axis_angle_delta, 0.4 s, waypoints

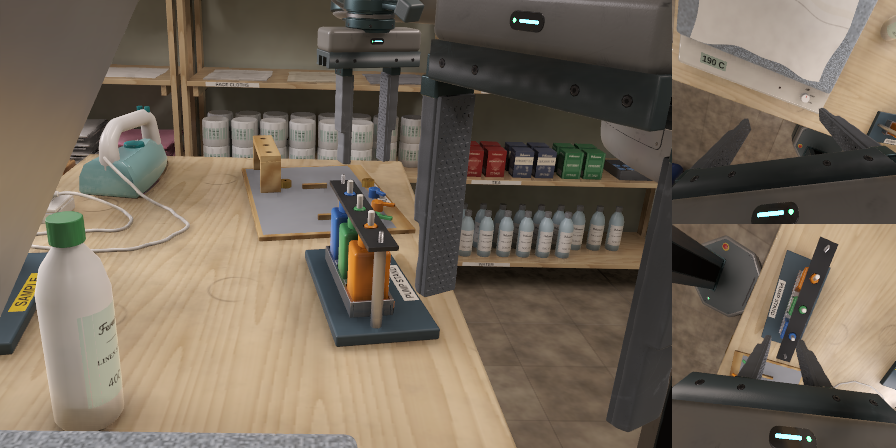R 497 21 1045, 0 1 -100, 93 36 0, 48. L 443 599 1110, 0 0 -100, 50 -86 0, 128. Base. Camera 545 895 1278, -1 -93 -36, -100 0 3

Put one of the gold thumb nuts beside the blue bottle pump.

right position: -1.3 -16.2 -2.1; rotation: -0.01 0.01 1.00 25.3; gripper: 5.1
left position: 0.0 0.0 0.0; rotation: 0.83 0.56 -0.04 0.1
base: 0.0 0.0 0.0
